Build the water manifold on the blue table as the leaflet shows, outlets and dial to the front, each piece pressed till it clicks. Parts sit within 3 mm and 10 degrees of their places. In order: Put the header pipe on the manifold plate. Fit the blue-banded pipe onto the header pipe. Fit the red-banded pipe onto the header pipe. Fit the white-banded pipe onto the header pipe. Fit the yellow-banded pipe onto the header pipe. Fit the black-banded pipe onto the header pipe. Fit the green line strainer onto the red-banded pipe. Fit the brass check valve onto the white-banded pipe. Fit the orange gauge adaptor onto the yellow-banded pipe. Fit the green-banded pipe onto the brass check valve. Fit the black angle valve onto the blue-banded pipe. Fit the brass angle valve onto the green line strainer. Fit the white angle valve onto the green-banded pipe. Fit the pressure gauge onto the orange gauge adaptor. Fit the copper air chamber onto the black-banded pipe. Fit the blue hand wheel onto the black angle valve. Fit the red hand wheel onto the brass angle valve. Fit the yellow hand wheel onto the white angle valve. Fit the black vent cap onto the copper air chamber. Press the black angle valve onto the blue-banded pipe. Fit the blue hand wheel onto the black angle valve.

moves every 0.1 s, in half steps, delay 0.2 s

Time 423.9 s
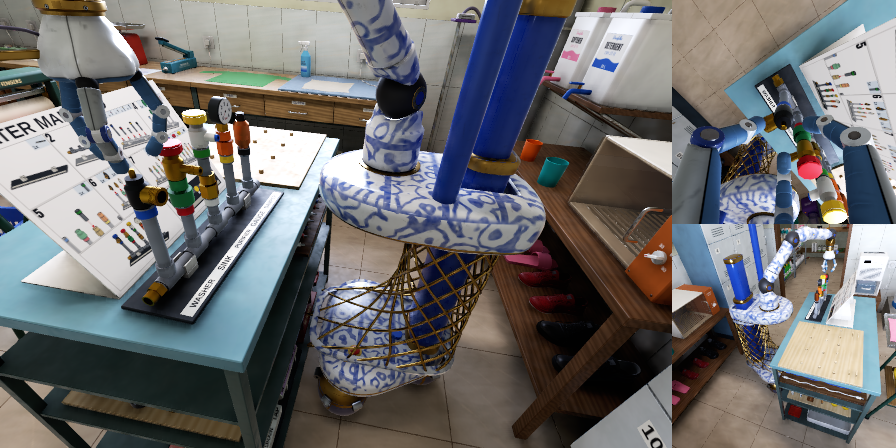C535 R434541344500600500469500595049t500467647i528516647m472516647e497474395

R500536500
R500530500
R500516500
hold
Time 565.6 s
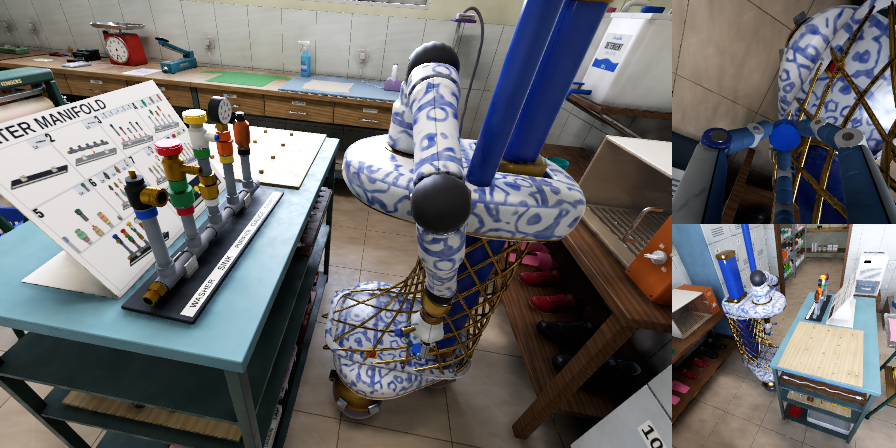C535 R573697377500600500518500598032t500477646i522512646m479512646e547561355

R466464453
R459454444
R454444440e482426479
R451438442e486418480
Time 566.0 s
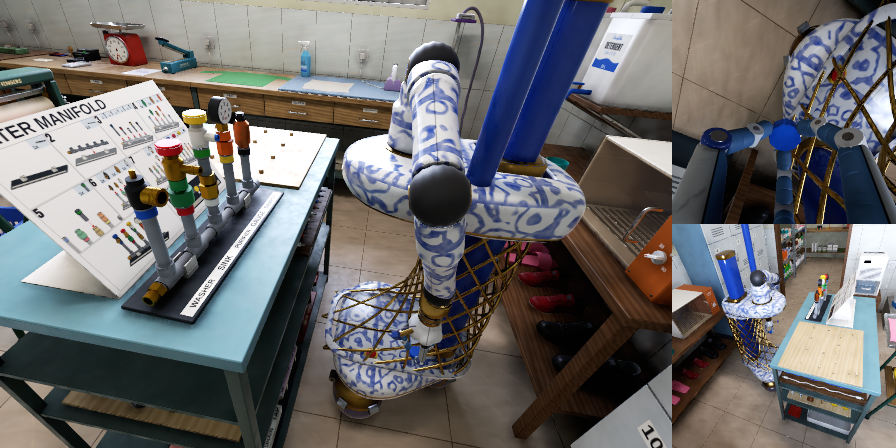C535 R569693371500600500518500598032t500477646i522512646m479512646e544555352

R451430442e489416483
R452428446t500516493i480488489m520488490e490416488
R452426451t500518492i478487487m522487488e495414492
R453424455t500520491i475485486m525486486
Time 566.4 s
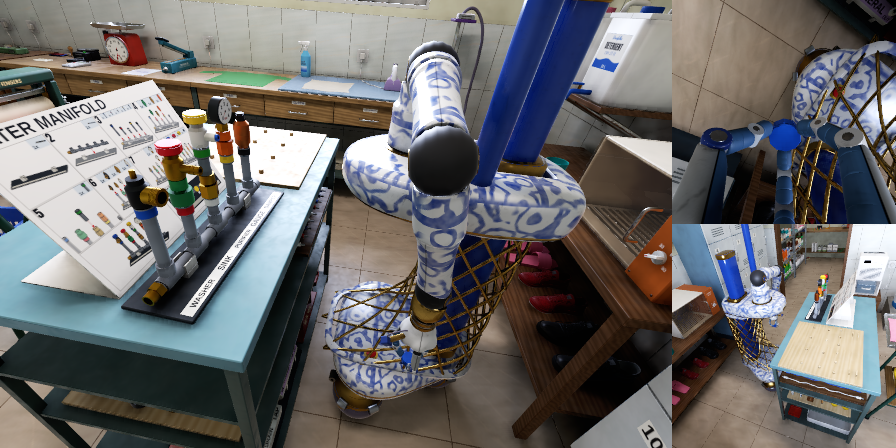C535 R558679358500600500518500598032t500477646i522512646m479512646e540538348

R456422456
R454420458i476486486
R455420460m524487487
R456418463
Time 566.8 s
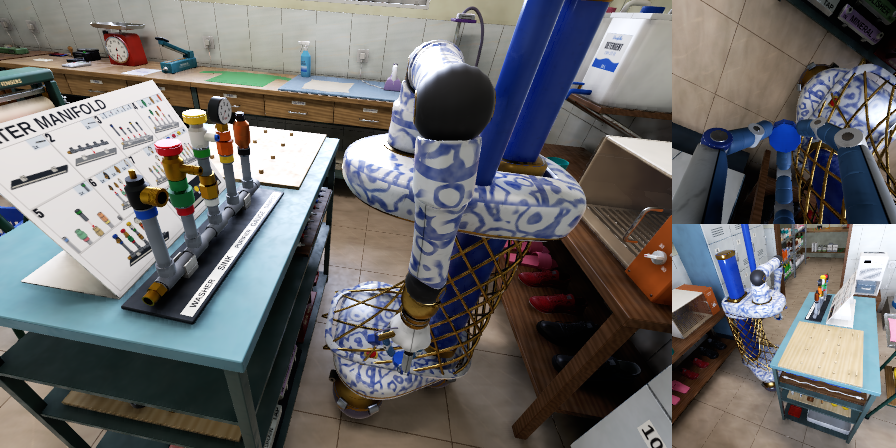C535 R548662348500600500518500598030t500477646i521512645m480511645e539519347

R459416466
R462412471
R465408474
R470406478e521424529
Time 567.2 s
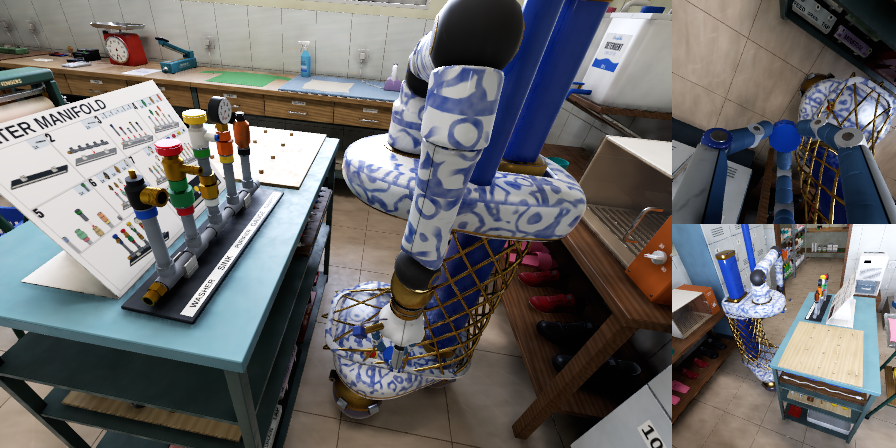C535 R538644340500600500518500598030t500477646i521512645m480511645e541501350

R473406482e522426534
R473406488e527430536
R476402489
R479402492
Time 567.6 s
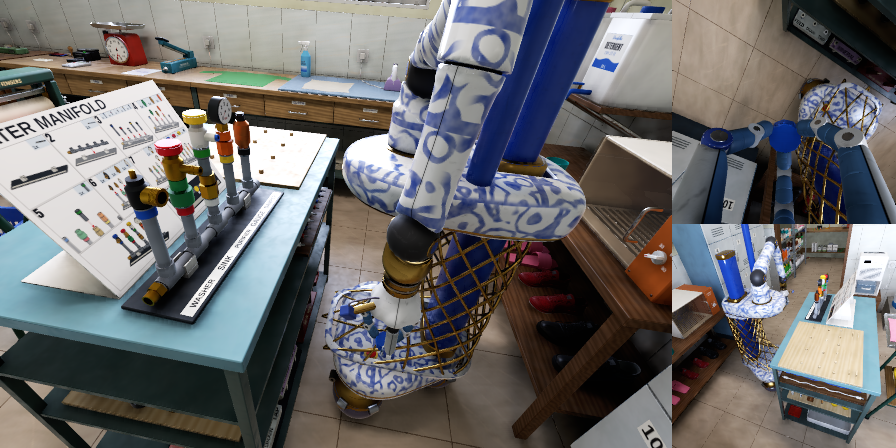C535 R532624335500600500518500598030t500477646i521512645m480511645e545484356

R481402493
R481400493
R481400493
R481402493i476485486
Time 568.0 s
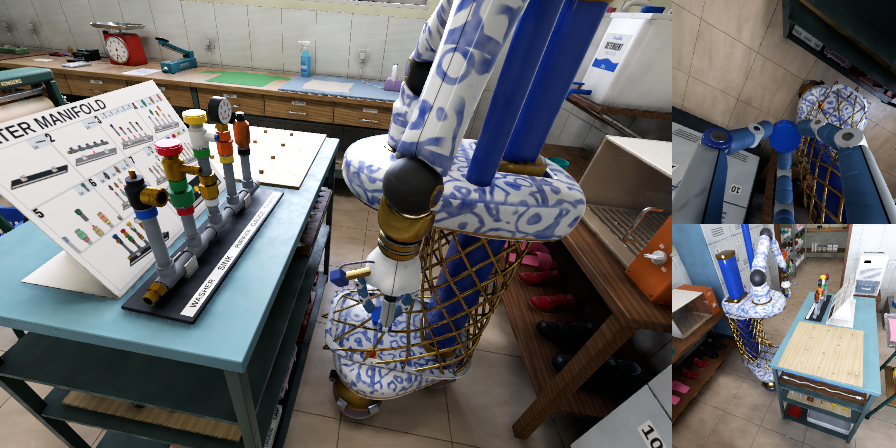C535 R527602333500600499518501598030t500477646i521512645m480511645e551469366

R481402493
R481402493
R479402494
R476404496e489468547
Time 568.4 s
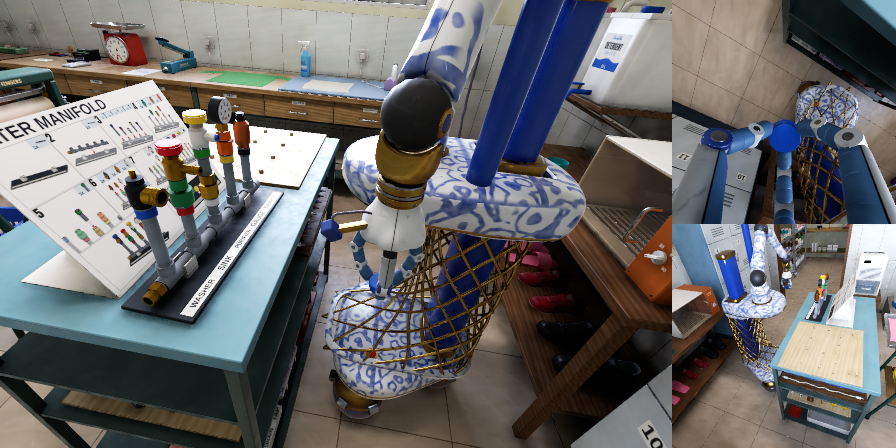C535 R523581332500600499518501598030t500477646i521512645m480511645e555458377

R468408495e485474541
R455410496e486482533
R445418499e484488522
R433426503e481494512
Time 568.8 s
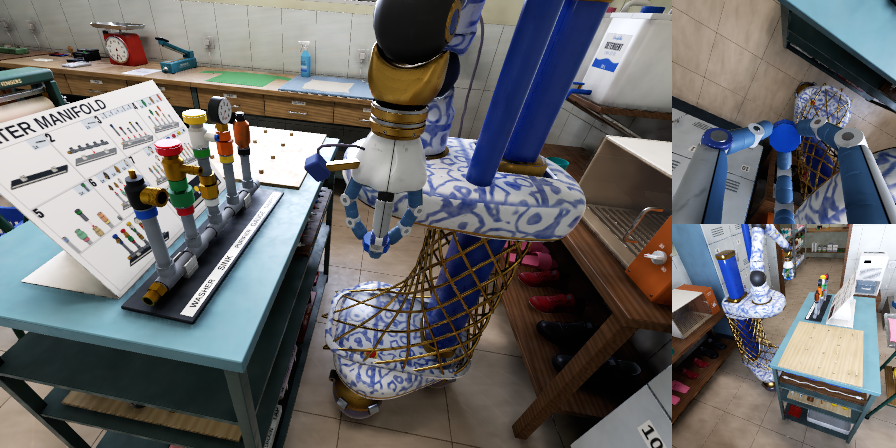C535 R517559331500600500518500598030t500477646i522512645m480511645e553450388

R424434504
R419440507
R416448508500500500500
R411454510
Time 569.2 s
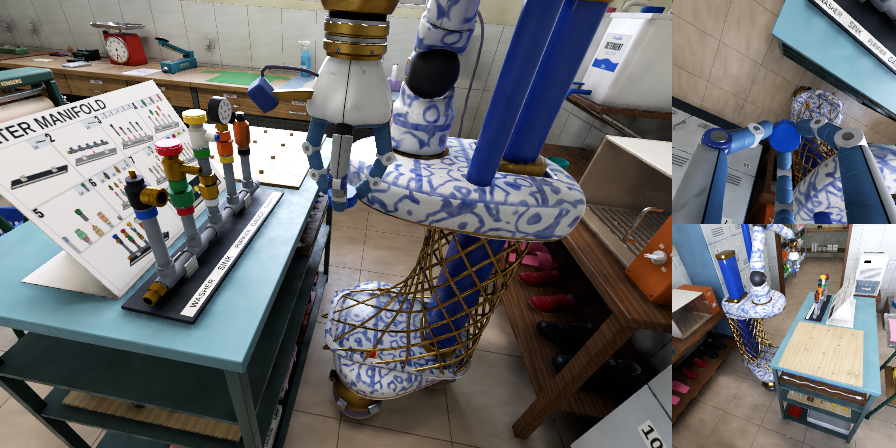C535 R503542331500600500518500598030t500477646i522512645m480511645e549449391

R407460511t500514494i482489491m516491493
R406468512t500515493i481488490m517491492
R405476514499500502500t500517492i479487488m520489490
R402484517t500519491i477486486m522487488
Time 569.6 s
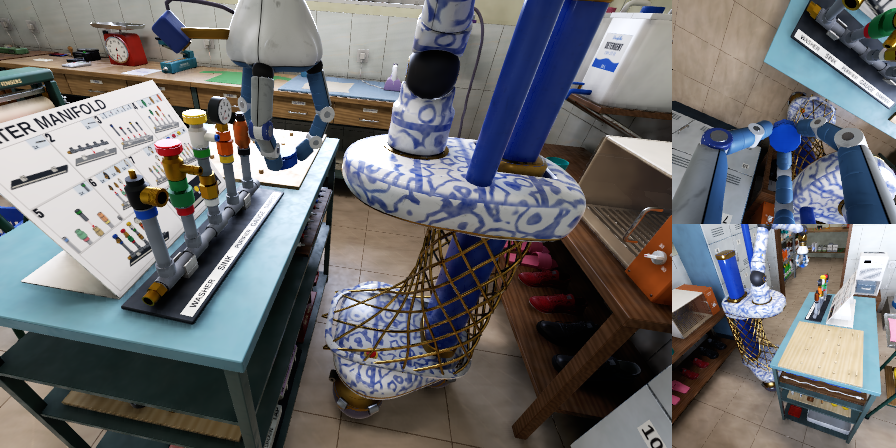C535 R484532334500600500518500598031t500477646i522512645m480511646e541451389

R400492517t500520490i476485485m524487486
R402498517t500518492i478486488m521488489
R403502520t500516493i481488489m518490491
R403506522t500518492i478486488m521488489
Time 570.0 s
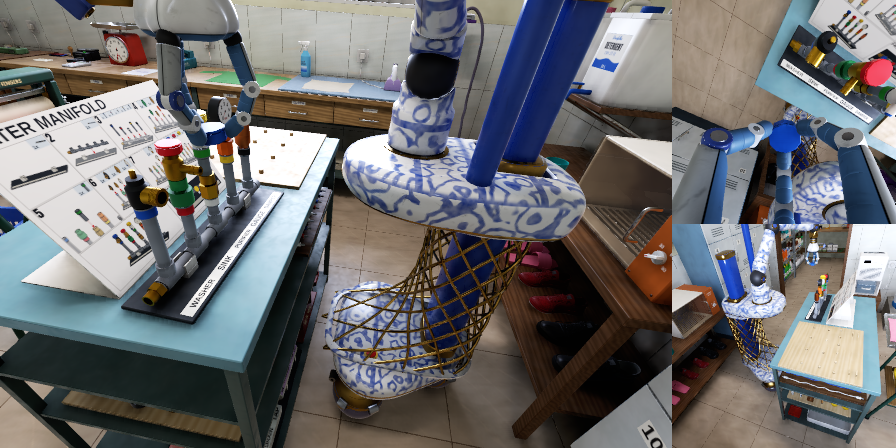C535 R463528337500600500518500598030t500477646i521512645m480511646e529457384

R412510519t500520490i476485485m523487486
R426510516m523487487
R446508512
R465504508
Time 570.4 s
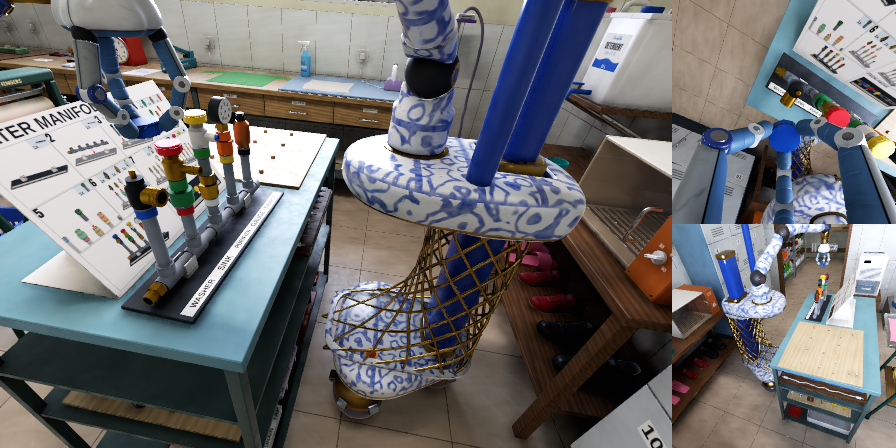C535 R442529341500600500518500598030t500477646i521512645m480511646e513468382

R483502505t500514494i482489491m516491493
R496500501i483489491
R500498500
hold
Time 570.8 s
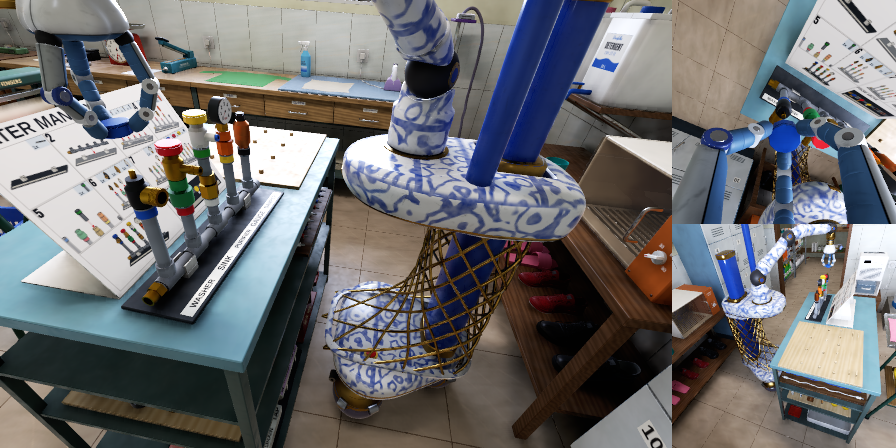C535 R434531343499600500518500598030t500477646i522512645m480511646e506474382

hold
R503516499498502506500
R504534499497502509500
R506540500498500510500i481488490m518490491
R503536499499500508500t500517492i479487488m520489489
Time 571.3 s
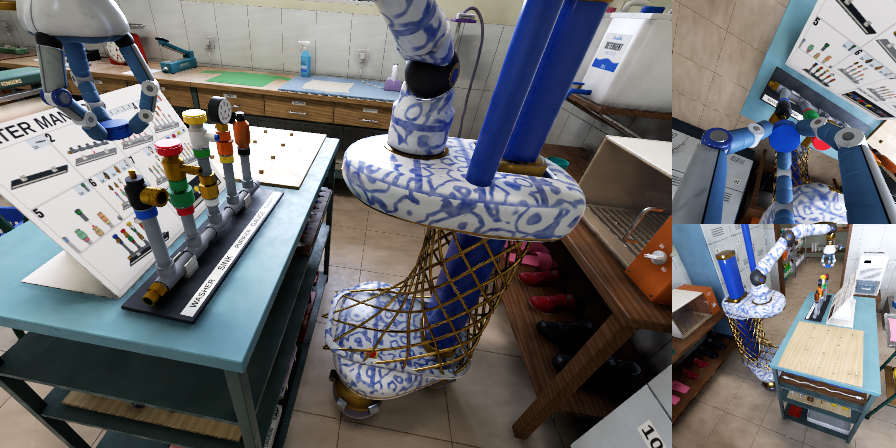C535 R434532343498600499518501598031t500477646i522512645m480512646e507473382

R503532499t500519491i477486486m523487487
R500528500t500514494i483489491m516491492
R500522500
R500518500
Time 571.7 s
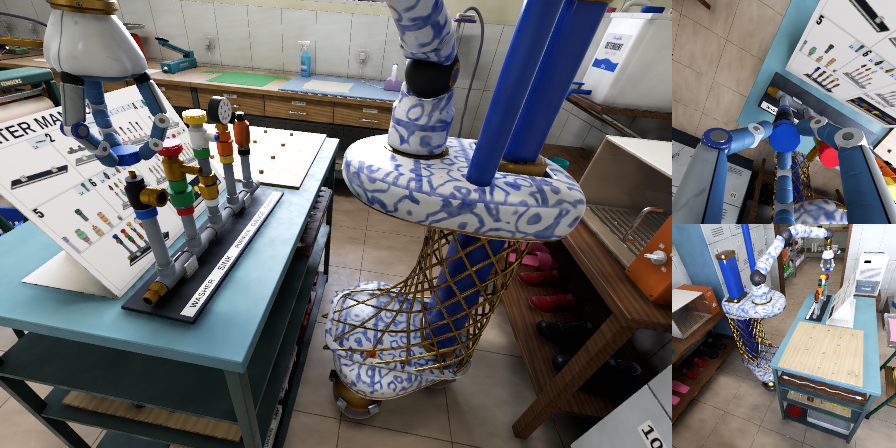C535 R434540343492600498518503598030t500477646i522512645m480511646e511470381

R502510501
R500504500
hold
hold
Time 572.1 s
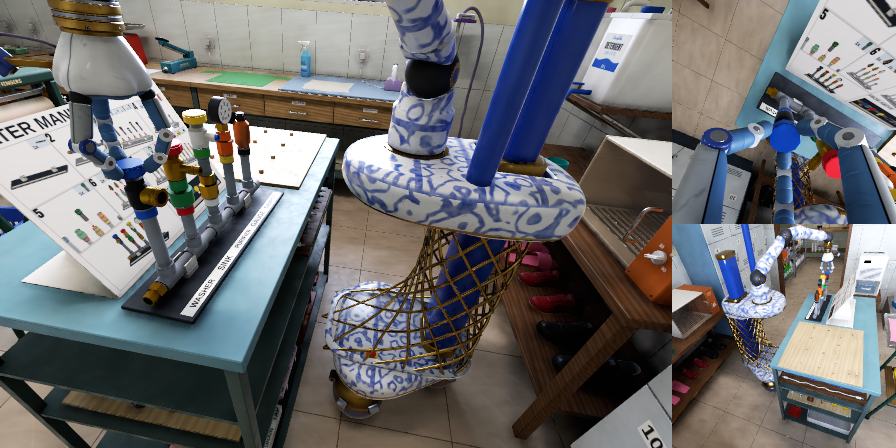C535 R434544343492600498518503598031t500477646i522512645m480512646e511470380

R500506500t500516493i480488489m519490490
R500514500t500518492i478487488m521488489
R500518500i477486487
R500518500t500519491i476485486m523487488
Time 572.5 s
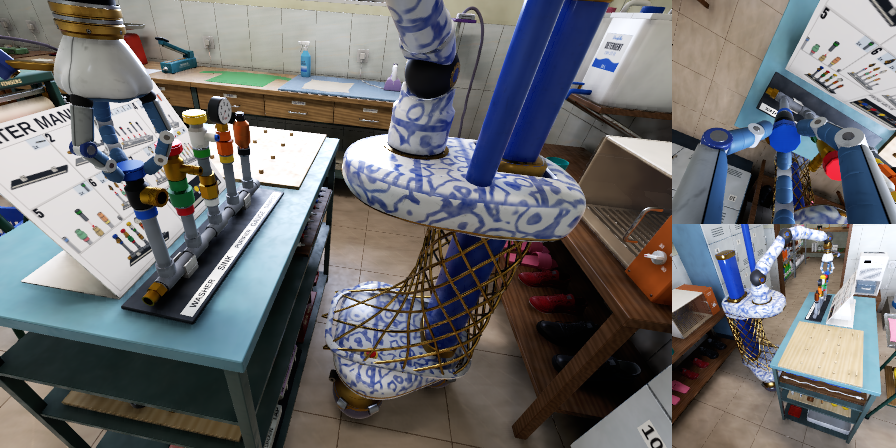C535 R434545343492600498518503598031t500477646i522512645m480512646e511471380

R499522502500500500500t500522489i473484483m525485485
R499526502t500524487i470483480m527484482
Rt500525487i469484481m530482480
hold
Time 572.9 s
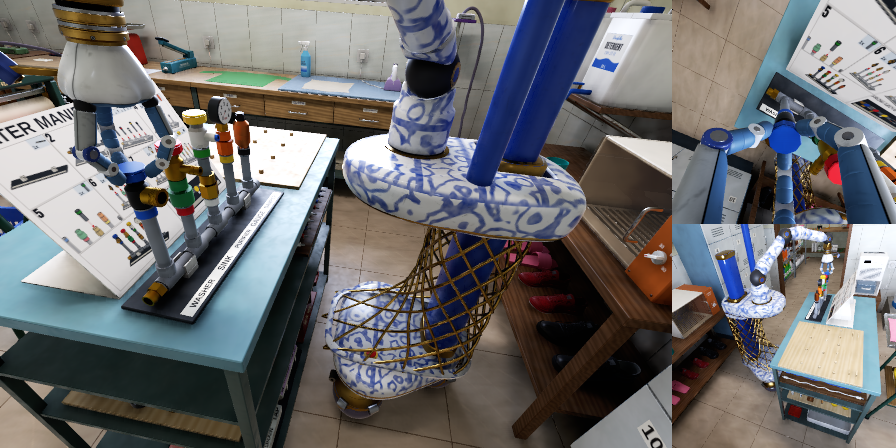C535 R435546343492600497518504598029t500478645i521510644m481512645e511471380

hold
R498528499t500531481i462480472m537478471
R498534499t500533479i460479469m538477468
R499536502t500533479
R497538501i460479468
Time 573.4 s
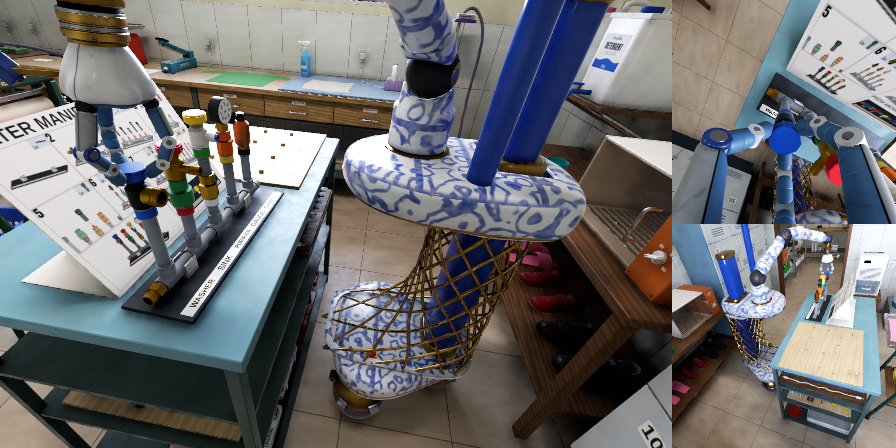C535 R435546343492600497518504598028t500478645i521510644m482512644e511471380

R497538501
hold
hold
R498530499
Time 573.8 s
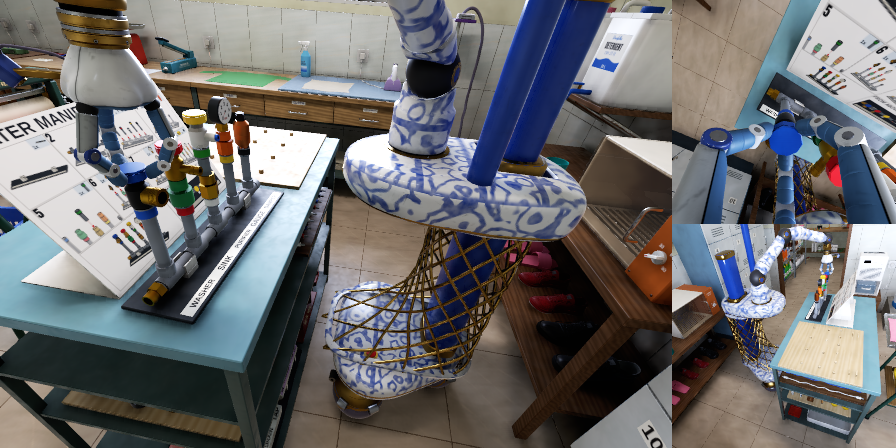C535 R435547343491600497519505598028t500479644i522510644m482512643e511471380

R498522499
R496518499
R498514499
hold
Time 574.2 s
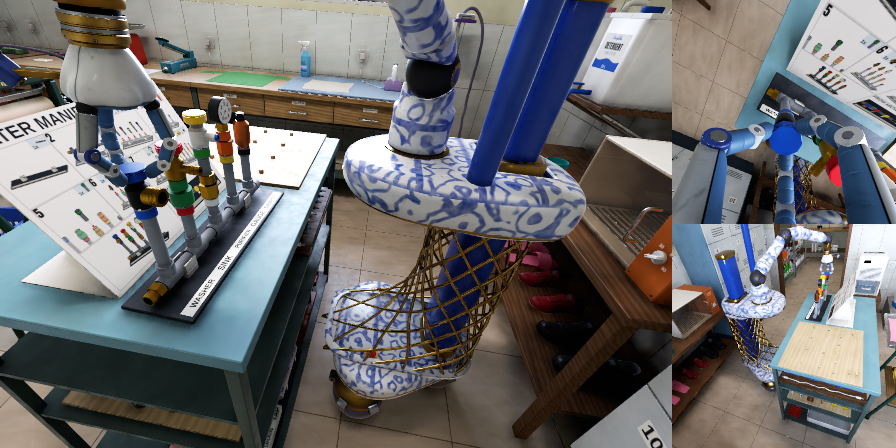C535 R435547343492600497519504598028t500479644i522510644m483513643e511471380

hold
R499508502t500528484i464482475m533478476
R499502502t500523488i469485481m527481482
R499500502t500520491i472487485m524483486
R499498502t500518492i475488487m522485488
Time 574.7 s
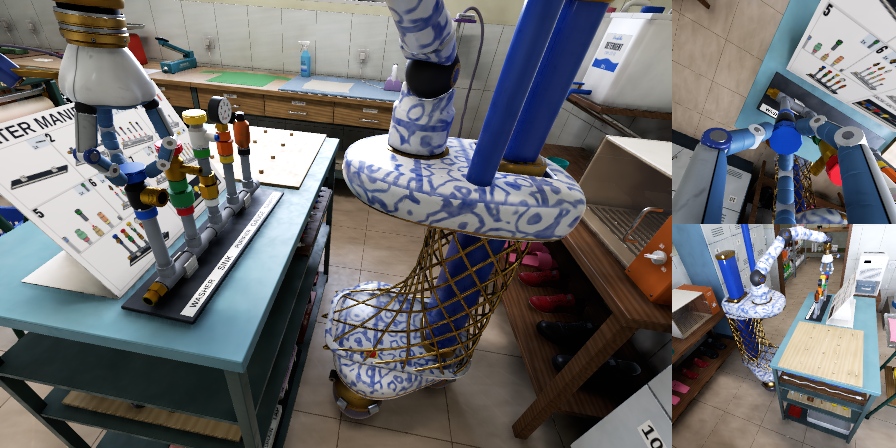C535 R435546343492600498519504598028t500479644i522510644m483513643e511471380

Rt500517493i477489489m520486489
R498498499t500514494i480491491m517488491
Rt500510496i485494494m512491495
Ri486494494m512492495
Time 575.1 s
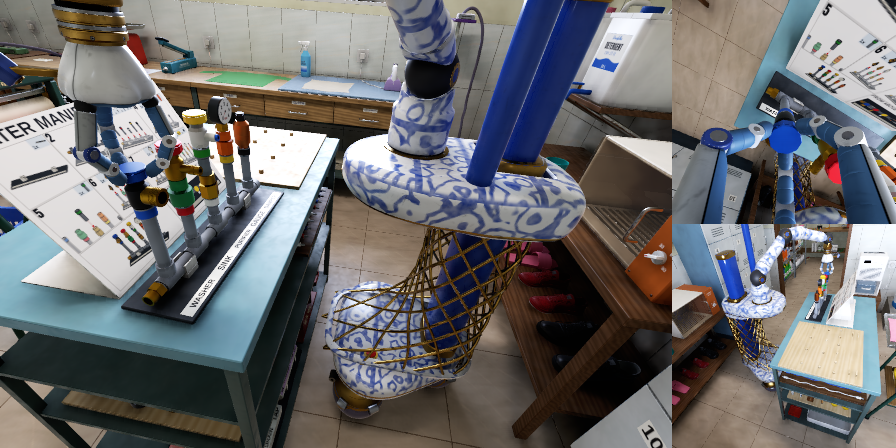C535 R435546343493600498518503598030t500478645i522510645m482513644e511471380

R500500500t500508497i489495496m510493496
R500502500t500503499i496498499m504497499
Rt500499500i501500500m500500499
Rm499500500
R500496500t500499500i501501500m499501500
R500474500t500498500i501501500m498501500
R503450503t500493500i504503500m495502500
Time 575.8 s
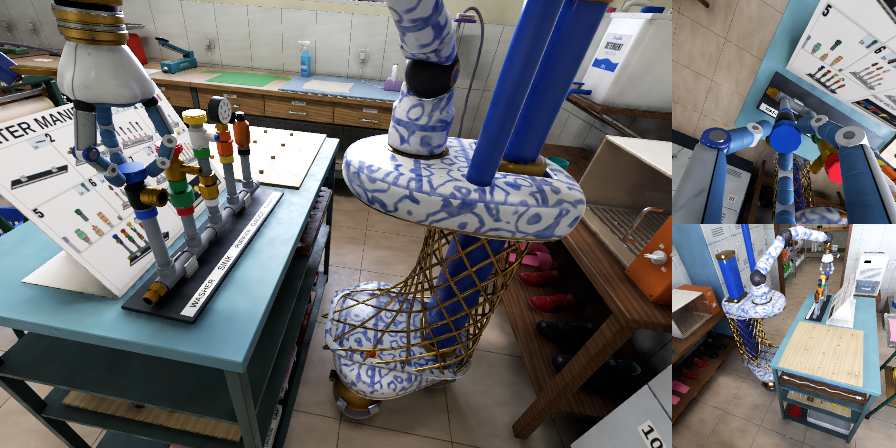C535 R435546343492600498518503598034t500476646i524511646m480514645e511471380

R521434512t500487500i510507500m488505500
R541426521t500483500i513510500m484507501
R557426531t500482500i515511500m483509501
R562432533t500487500m488507500
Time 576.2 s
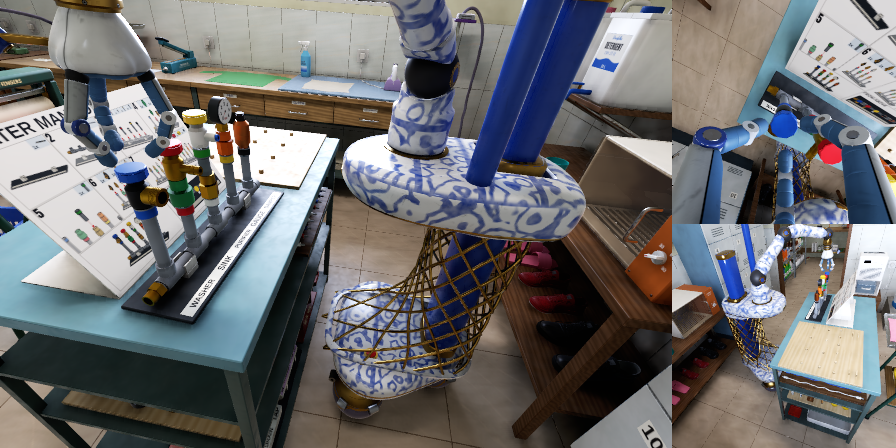C535 R436537344492600498518504598046t500468646i529514646m475516645e514467382

R559442532m493504500
R555450531
R544462525
R534472519
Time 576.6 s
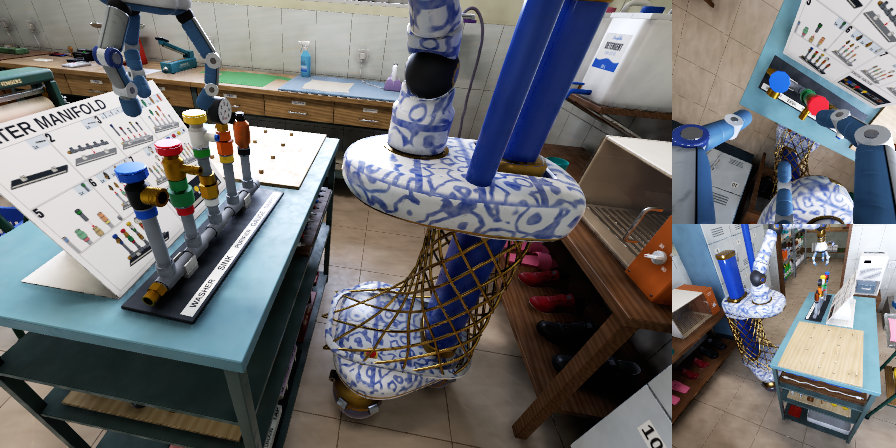C535 R449522351492600497518504598082t500450646i543525646m458525646e526455391

R520484509m499500500
hold
hold
hold
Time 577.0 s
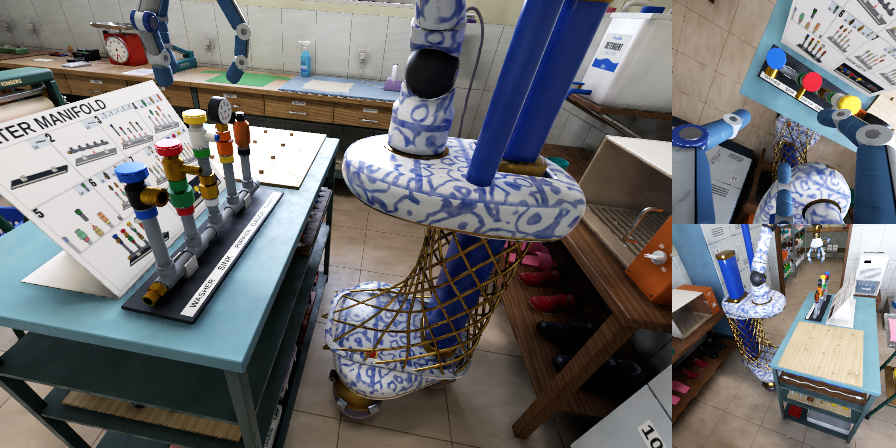C535 R457516355492600498519504598084t500450646i543525646m457525646e532449397

hold
hold
hold
hold
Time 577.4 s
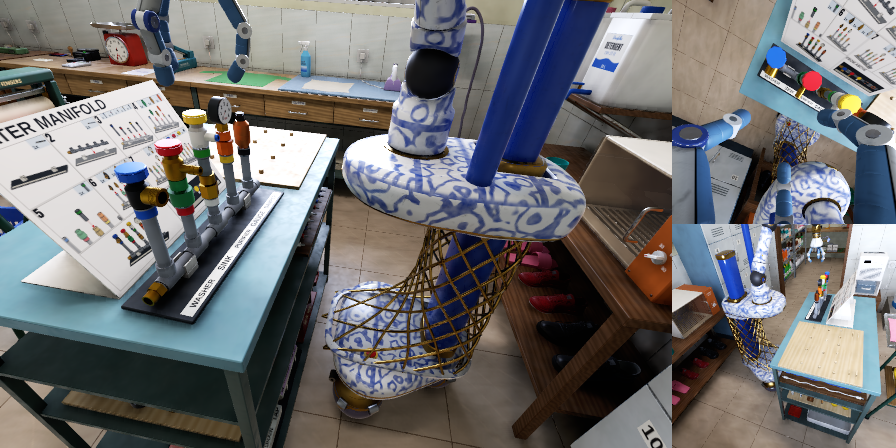C535 R457516355492600498519503598084t500450646i543525646m457525646e532449396

hold
hold
hold
hold
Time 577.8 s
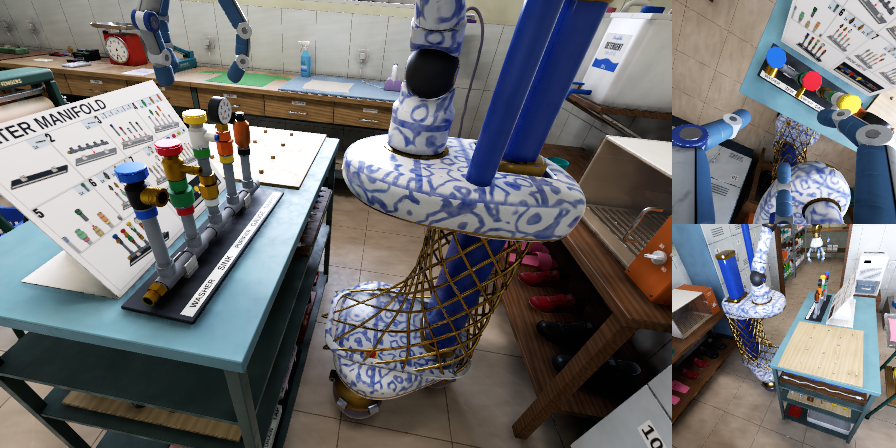C535 R457516355492600498519503598084t500450646i543525646m457525646e532449396

hold
hold
hold
hold
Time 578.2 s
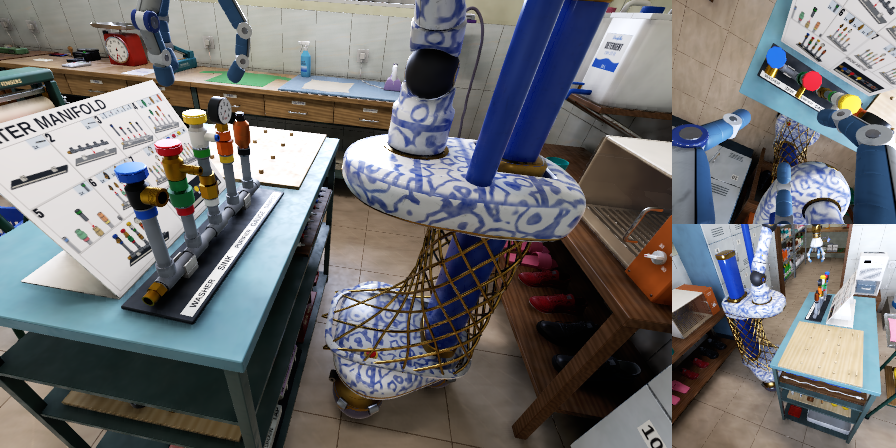C535 R457516355492600498519503598084t500450646i543525646m457525646e532449396

done
